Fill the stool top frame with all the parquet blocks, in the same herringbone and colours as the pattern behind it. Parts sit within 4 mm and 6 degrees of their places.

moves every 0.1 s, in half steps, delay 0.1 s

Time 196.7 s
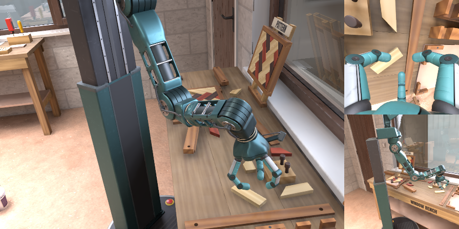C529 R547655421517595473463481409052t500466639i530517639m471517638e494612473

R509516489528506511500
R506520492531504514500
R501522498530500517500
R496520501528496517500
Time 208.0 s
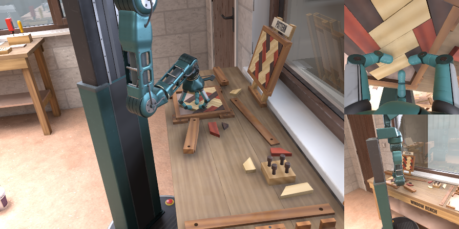C529 R512666563505600498481499402039t500470636i522513635m476514636e463622498

Rt500498501
Ri504502501
hold
hold
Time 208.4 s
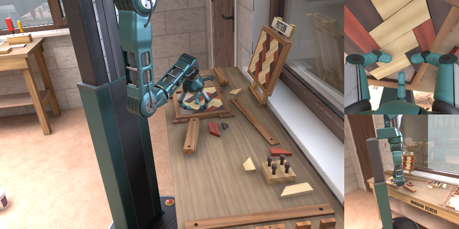C529 R512666563505600498481499402048t500468637i528516637m471516637e463622498

Rt500499501
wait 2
R502486499
R503470497498496501500
R512450492498488501500
R523436485498476501500t500503499i498499500m502499499
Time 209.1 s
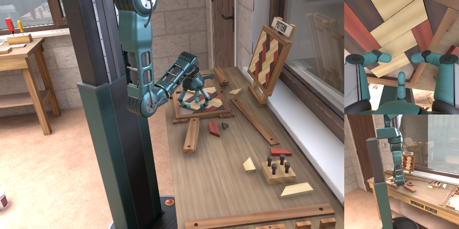C529 R512663563505600497482498402049t500467637i528516637m471517637e464622499

R539424468498458501500i497498499m504498499
R558422455498442501500t500502499i499499500m502499499
R579428461507440494500t500502498i496498498m503498498
R594436480517448487500t500505497i492496496m507496496
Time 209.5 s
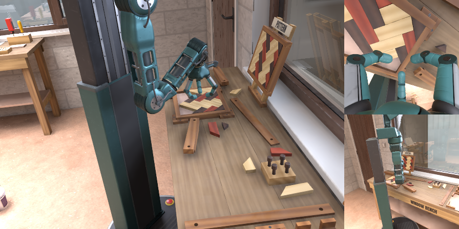C529 R519648557505600498510497400044t500469637i526515636m474515636e471623507

R603442496525462478500t500499501i499500500m501499500
R603444504528472474500t500499502i503502502m498501502
R603446504527474470500t500498502
R603446498524476466500
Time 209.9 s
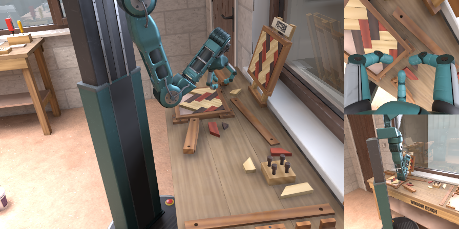C529 R540635556518597517539509409039t500470636i523513635m476514635e487621512

R605448489520476461500
R604452479514476454500
R603462467502478448500
R600470457490482441500
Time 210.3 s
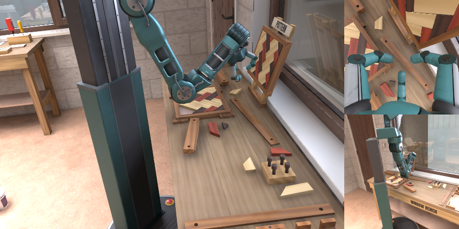C529 R562624554538585536558509419043t500470637i526515637m474515637e500617511

R595480445474484437500
R591488433461486436500
R583494425448486442500
R573496419440486448500
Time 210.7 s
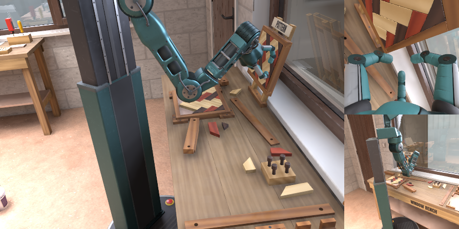C529 R584619543567568531564470429043t500470637i526515637m474515637e504615509

R560496417434484456500
R549496414430484464500
R538496413426482473500
R528496413424480480500
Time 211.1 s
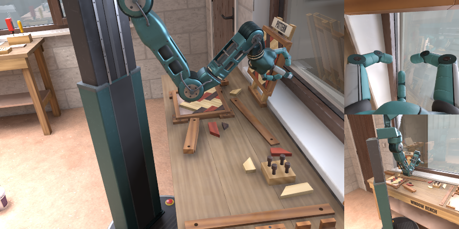C529 R597618525584552513553425461043t500470637i526515637m474515637e506615508

R516498415423478490500
R507500413421478499500
R497500414424480509500
R486502414424480517500
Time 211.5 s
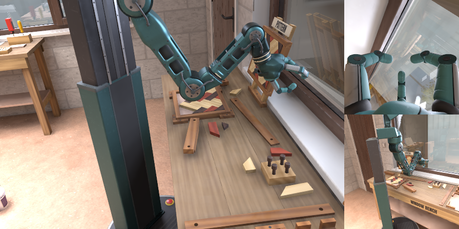C529 R602617507588548500548413514043t500470637i526515637m474515637e507614507

R476502415426480527500
R468504415429482534500
R458504418435482543500
R451506420441482550500
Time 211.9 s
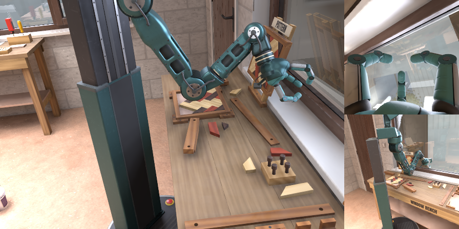C529 R597618489579559485554443561043t500470637i526515637m474515637e508614507

R446510426450480560500
R445516436462478565500
R447528451478472569500
R447540461494466568500
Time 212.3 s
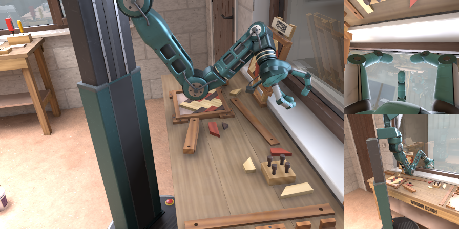C529 R586621473554579471556491583043t500470637i526515637m474515637e511612505

R448550471510460566500
R450554477521456561500
R459552474525448553500
R473548464523440544500
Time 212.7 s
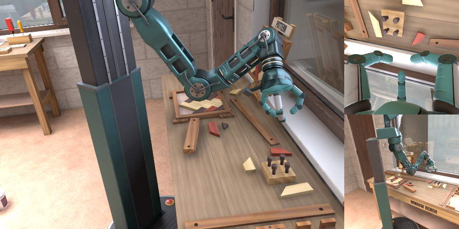C529 R574631467519597485530509595043t500470637i526515637m474515637e513611500

R503542443513432525500
R531540427505424511500
R546544419501422502500
R548554418499422498500
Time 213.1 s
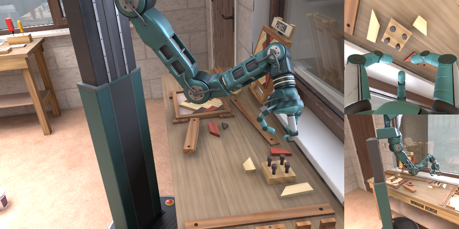C529 R574641456500600500481500598043t500470637i526515637m474515637e513610492

R542564428499432498500
R534566443499448496500
R523562464499466496500
R512552482499482496500
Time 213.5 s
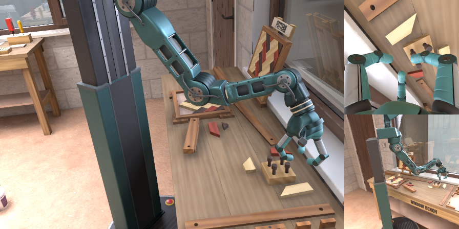C529 R582653441499600500438499578043t500470637i526515637m474515637e514607484

R505530495498492499500
R501512498
R500502500499500498500
hold
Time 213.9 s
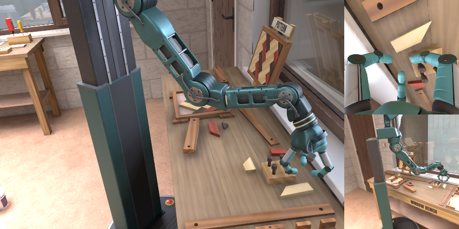C529 R584660439499600500431500572043t500470637i526515637m474515637e514607483

hold
R502504499
R502510499
hold
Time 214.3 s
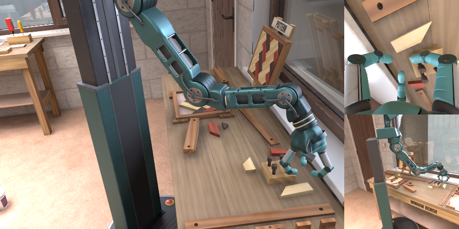C529 R584661438500600500431500573043t500470637i526515637m474515637e513607483

hold
R500500500
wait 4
R500508500
R500516500
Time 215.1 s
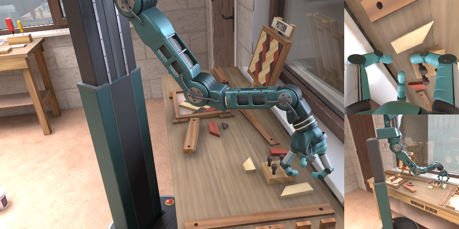C529 R584662438500600500431500573043t500470637i526515637m474515637e513607483

R500526500
R500530500
R499528498
R499522498
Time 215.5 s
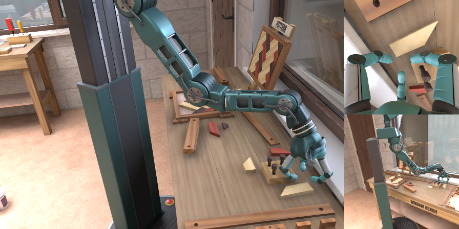C529 R584667438500600500431500573043t500470637i526515637m474515637e514607483

R500514500
R500506500
R499502498
R498502494
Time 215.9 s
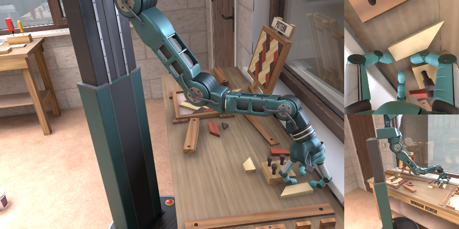C529 R584670438500600500431500573043t500470637i526515637m474515637e514607482

R499500490
R501498487
R500500484
R499500482
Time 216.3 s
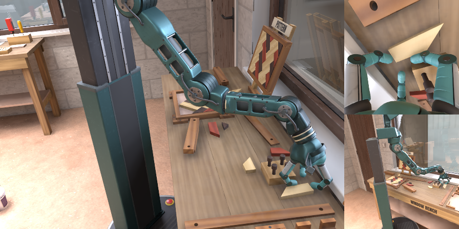C529 R584670436500600500431500573043t500470637i526515637m474515637e514606481

R500500479
R500500479
R499500482
R500500484
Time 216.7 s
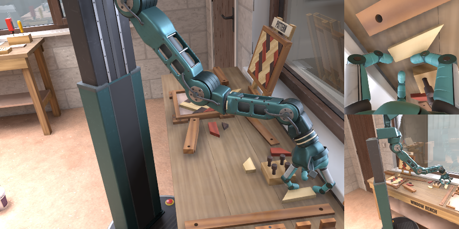C529 R584670432500600500431500573043t500470637i526515637m474515637e515604479

R499500488
R500500492
hold
R499498498
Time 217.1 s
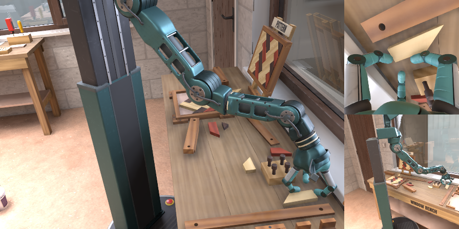C529 R584670430500600500431500573043t500470637i526515637m474515637e516603477

R501492502
R501482504
R501468502500508500500
R500456500500520500500
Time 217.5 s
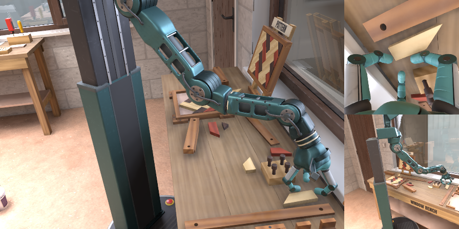C529 R584668430500600500431500573043t500470637i526515637m474515637e516604478

R499452498500540500500
R499454498500556500500
R499462498500570500500
R499470496501578502500
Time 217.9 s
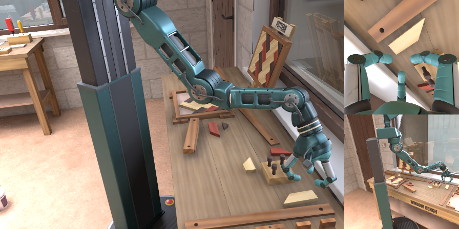C529 R584659430501600500452501588043t500470637i526515637m474515637e518603478

R501474496501580502500
R501476496500580500500
R499482496500582500500
R499484496500582500500
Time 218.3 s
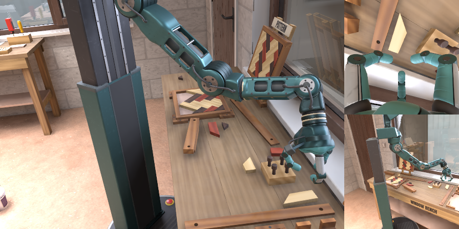C529 R583653429500600500507500600043t500470637i526515637m474515637e526595477

R496486499500580500500
R490488503500580500500
R477490508501582502500
R468490511500582500500
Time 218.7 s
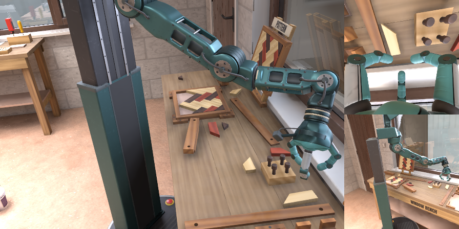C529 R582651429501600500561500579043t500470637i526515637m474515637e535582473

R468494511499580496500
R477498506500580492500
R496500499498578486500
R510504491497578480500
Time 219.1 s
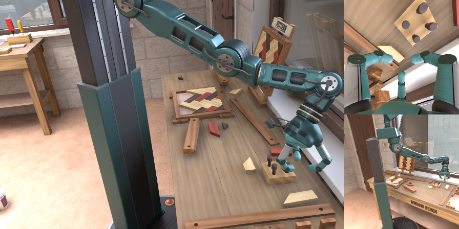C529 R577649431503600498595498532043t500470637i526515637m474515637e535578469

R515506487496578478500
R515504486498578478500
R511502489501578481500
R506502492504578484500
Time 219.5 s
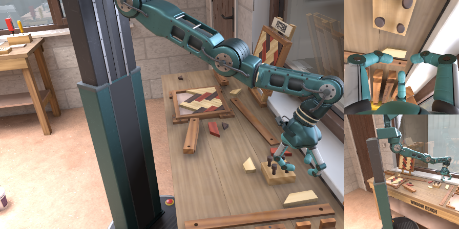C529 R580650428515598491596484477043t500470637i526515637m474515637e534577465

R501500496509580489500
R496502501513574494500
R496500501510548497500
hold
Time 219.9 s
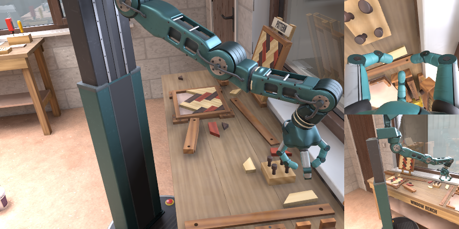C529 R580650428516598487567480429043t500470637i526515637m474515637e531577461

hold
hold
R493498504507530502500
R488498508516562506500
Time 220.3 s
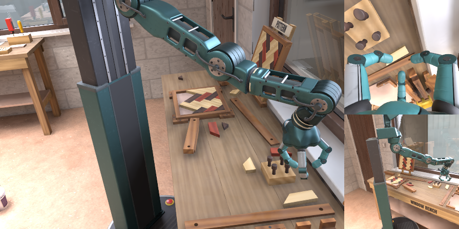C529 R580650428516598488561481423043t500470637i526515637m474515637e530578460

R482496511520578511500
R482494511520578513500
R491496505517578510500
R503500495512578507500
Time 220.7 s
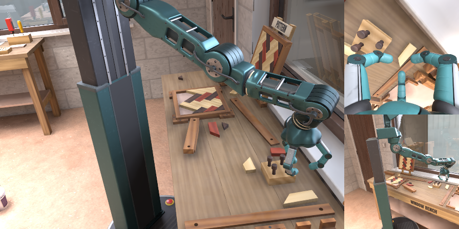C529 R576650430504600495518494402043t500470637i526515637m474515637e528577457

R514506482507580504500
R522510475502582501500
R525512470499582498500
R522514473499582498500
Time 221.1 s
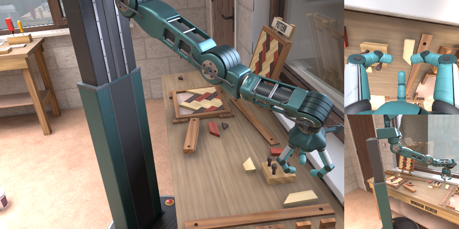C529 R579650427499600500461500408043t500470637i526515637m474515637e525578455

R514516482499580498500
R506520490500578500500
R501524496500574500500
R501524498498566499500
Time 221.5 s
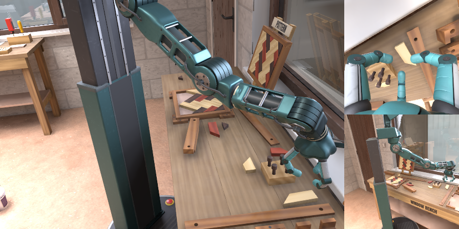C529 R582654423500600500417500444043t500470637i526515637m474515637e520588458

R499528498498552499500
R499530498500540500500
R499526498500524500500
R498520501
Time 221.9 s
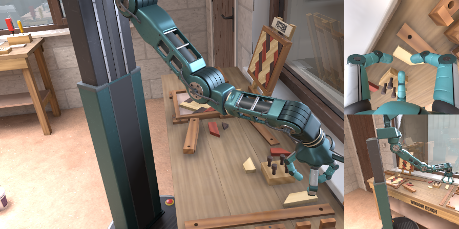C529 R582659422500600500402500481043t500470637i526515637m474515637e516595463

hold
R500502500500500500500
hold
hold
hold
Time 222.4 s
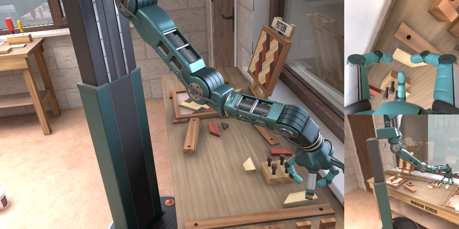C529 R582662422500600500401500485043t500470637i526515637m474515637e516596464

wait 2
R500508500
R502516501
R502524501500502500500
R502528499
R500528500
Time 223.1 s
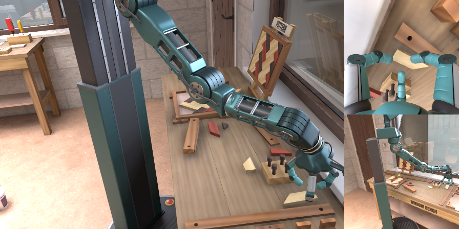C529 R582665423500600500401500486043t500470637i526515637m474515637e517595464

R500522500
R502514499
R502508499
hold
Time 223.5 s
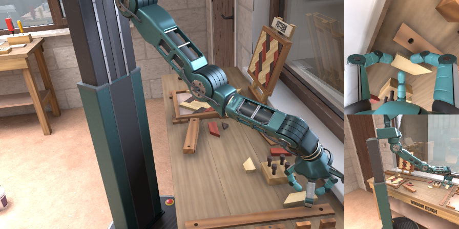C529 R582670422500600500401500486043t500470637i526515637m474515637e518593463

hold
Rt500505500i497499500m503498500
Rt500507500i496497500m505497500
hold
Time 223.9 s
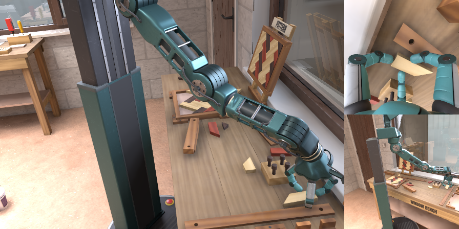C529 R582670422500600500401500486040t500473637i525514637m475514637e518593462

Rt500504500i495497500m505497500
Rt500499499i497498498m503498498
Rt500501497i494497496m506497496
hold
hold
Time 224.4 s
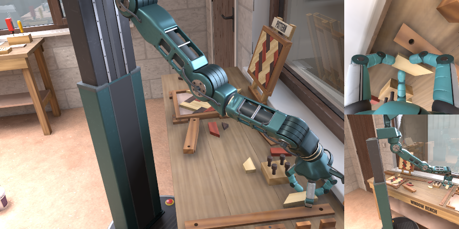C529 R582670422500600500401500486036t500476635i524514637m477513637e518593462

Rt500501500
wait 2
R500496500
R500486500e498488501
R500472500e500470500
R500456500e498460501
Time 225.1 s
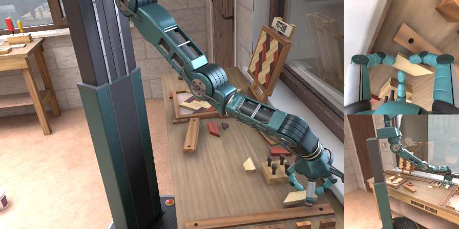C529 R582668422500600500401500486035t500476635i524514637m477513637e518593463

R498446501e497462503
R498446501e497462503
R500454500e500458500
R500458500e502456499
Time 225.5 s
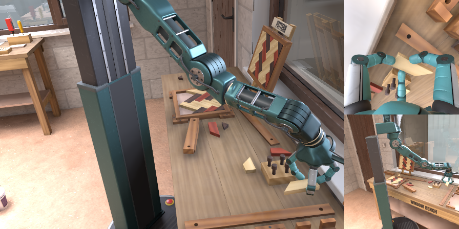C529 R582657423500600500401500486035t500476635i524514637m477513637e517585463

R502456499e500456500
R500458500e500458500
R500458500e500458500
R500460500e500458500
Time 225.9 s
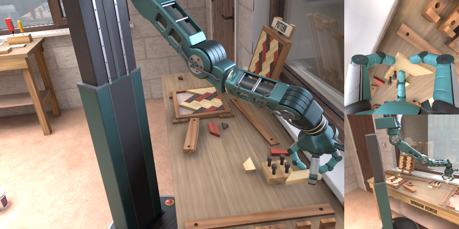C529 R582649422500600500401500486035t500476635i524514637m477513637e517576463

R500462500e500458500
R500464500e502456499
R500474500e503454497
R500488500e503472497
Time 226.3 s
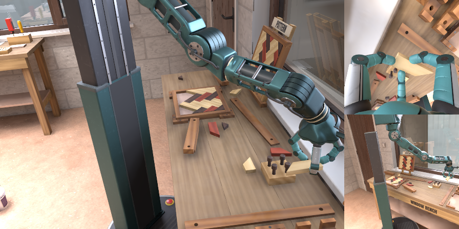C529 R582641422500600500401500486035t500476635i524514637m477513637e517567463

hold
hold
hold
hold
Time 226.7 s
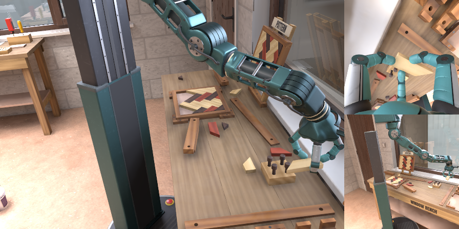C529 R582640422500600500401500486035t500476635i524514637m477513637e518563463

R497492505500496500500
R494486514500488500500
R486484533500472500500
R479484552500456500500
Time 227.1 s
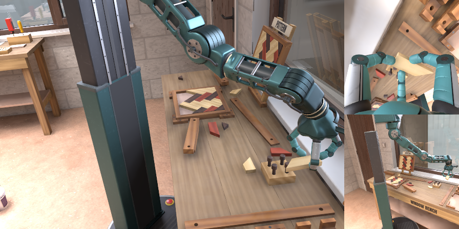C529 R581638424500600500402500480035t500476635i524514637m477513637e517565464

R470486571500438500500
R464488585500424500500
R461494592501420502500
R462496594501418502500
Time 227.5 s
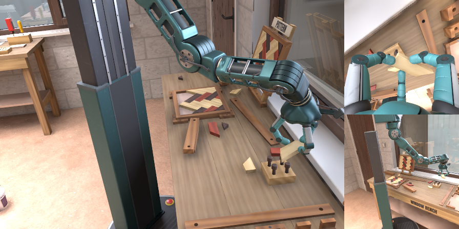C529 R575636440501600499421500438035t500476635i524514637m477513637e511574471

R464498593501418502500
R464500593500418500500
R471502595496420493500
R480504599489424484500
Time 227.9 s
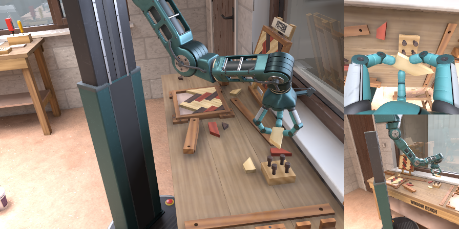C529 R567636459502600498469499405035t500476635i524514637m477513637e507580479

R489504603482428474500t500501499
R496504603479430469500
R495504601479430469500
R493504600477430471500
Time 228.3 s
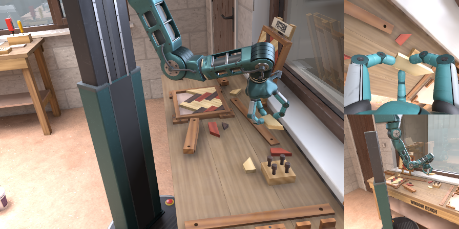C529 R566636480524597491519486403035t500476635i524514637m477513637e497587493

R488506597476428473500m506497497
R489506594475426478500m506497497
R495506595475424484500m506497497
R506506596475424486500i494497497m506497497
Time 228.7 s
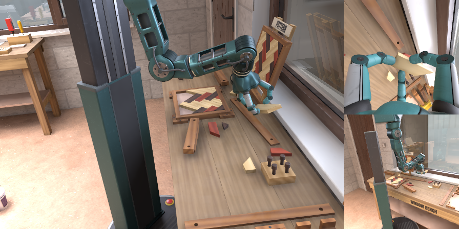C529 R564637500545589493560464429035t500476635i524514637m477513637e486591503

R507508598476424488500m506497497
R498508598476424490500i494497497m506497497
R489508601477424492500i494497497m506497497
R481508603478424494500i494497497m506497497
